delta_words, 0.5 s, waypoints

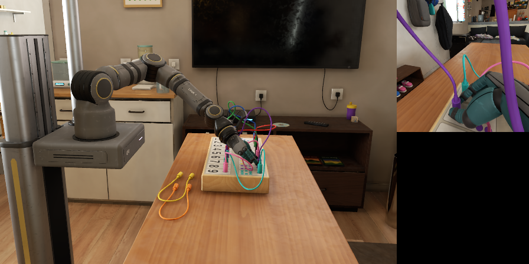R 184 394 1084, 71 69 -8, -11 0 -99, 4, tips 16 27 104, 14 50 106, 5 38 52. Base. Camera 465, 0 26 97, 100 0 0

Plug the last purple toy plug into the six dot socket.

R left 17 up 27 away 6 tipleft 4 open 12t498492501i499510499m500497505
